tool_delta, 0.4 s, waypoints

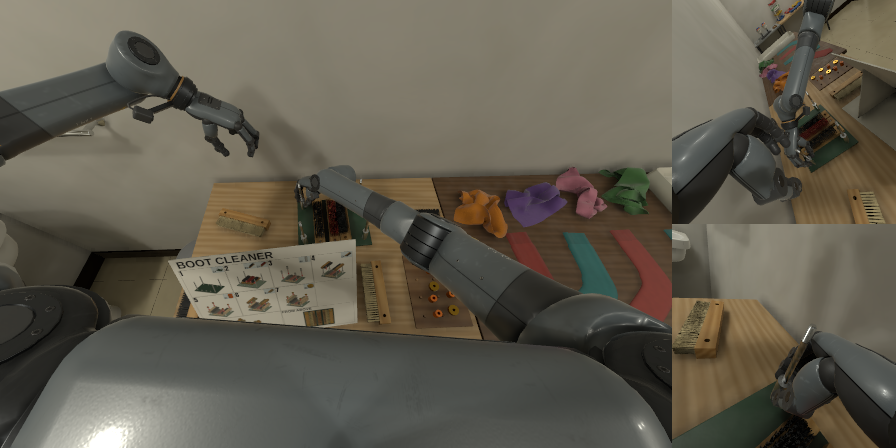R -121 685 491, -30 94 -17, -64 -6 77, 14, tips 17 32 123, 25 62 125, 6 63 124, -14 42 57. L -246 401 444, 0 100 0, -99 0 -12, 44, tips 17 -16 123, 26 -77 125, 6 -77 124, -13 -40 66. Base. Head 4 60. Camera 741, 0 87 50, 100 0 0

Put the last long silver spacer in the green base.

R499501439499500500527t500483500i502516500m500514501r500498506 L500499500500500500500t499500500i500500500m500500500r500500500 B500500499
